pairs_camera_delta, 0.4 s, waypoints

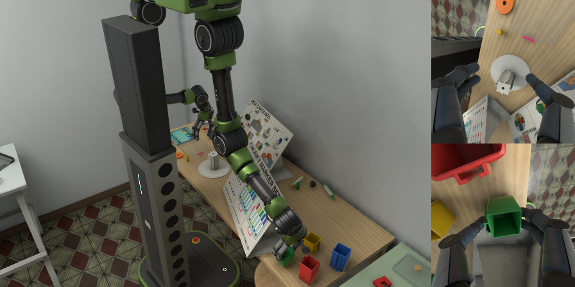R 267 415 1361, -14 78 62, -85 22 -47, 51, tips 0 -35 145, 12 33 146, -12 33 146. L -67 -42 1851, -15 91 38, 65 -20 74, 79, tips 0 49 145, 12 -48 147, -12 -47 147. Base. Camera 1169, -3 -83 -56

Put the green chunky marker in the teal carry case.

R: position x=+14 y=+2 z=+8 rotation rx=+0.3 ry=-3.1 rz=-2.4 grip=-15 thumb thumb_x=+0 thumb_y=+10 thumb_z=-2 index index_x=+0 index_y=-7 index_z=-1 middle middle_x=+0 middle_y=-8 middle_z=-2 | L: position x=+0 y=+0 z=+0 rotation rx=+0.0 ry=+0.0 rz=+0.1 grip=+1 thumb thumb_x=+0 thumb_y=+1 thumb_z=+0 index index_x=+0 index_y=+0 index_z=+0 middle middle_x=+0 middle_y=+0 middle_z=+0 | base forward=+0 left=+0 turn_left=+0.0
